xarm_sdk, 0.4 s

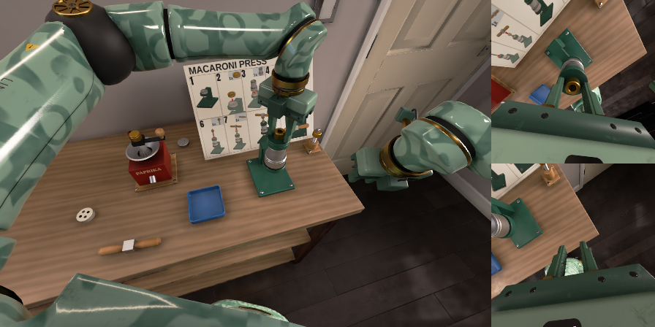R 437 -195 1008, 35 3 -94, 12 -99 2, 26. L 505 1 1048, 1 0 -100, -47 -88 0, 35. Base. Camera 135 15 1382, 61 12 -78, 19 -98 0
right.set_servo_cartesian([436.8, -195.4, 1008.0, 179.1, -20.6, 7.5])
right.set_gripper_position(202)
left.set_servo_cartesian([504.8, 1.2, 1048.1, 180.0, -0.5, -27.9])
left.set_gripper_position(271)
base.move(0.0, 0.0, 0.0)

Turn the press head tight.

right.set_servo_cartesian([436.9, -195.4, 1007.9, 179.1, -20.6, 7.5])
left.set_servo_cartesian([505.3, 1.0, 1047.7, 180.0, -0.6, -27.9])
left.set_gripper_position(60)
base.move(-0.1, 0.0, 0.0)
